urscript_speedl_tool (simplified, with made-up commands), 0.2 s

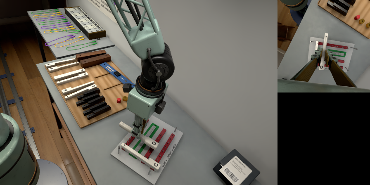R 79 613 424, -2 100 2, 52 -1 85, 13. Base. Camera 732, 9 69 72, 99 -13 0

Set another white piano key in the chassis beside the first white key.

speedl(in_tool([-0.139, -0.042, 0.069, -0.02, -0.03, 0.08]), a=5)
rq_move(243)
set_base([0.000, 0.000, 0.00])
